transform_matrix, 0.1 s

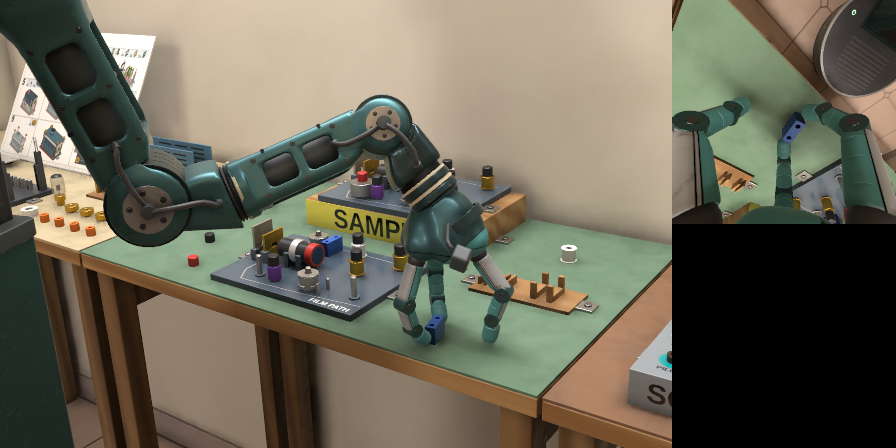R 274 -377 21, 0 0 -100, 6 100 0, 62, tips 0 -52 152, 28 16 153, -28 16 153. Base. Camera -588 -613 480, 86 37 -35, 37 -93 -6
matrix: -0.998 0.063 0.002 0.274 0.063 0.998 -0.004 -0.377 -0.002 -0.004 -1.000 0.021; gripper: 0.062; thumb: 0.000 -0.052 0.152; index: 0.028 0.016 0.153; middle: -0.028 0.016 0.153
base: 0.000 0.000 0.000

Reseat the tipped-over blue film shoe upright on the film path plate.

gripper: 0.057; index: 0.024 0.014 0.153; middle: -0.025 0.014 0.153
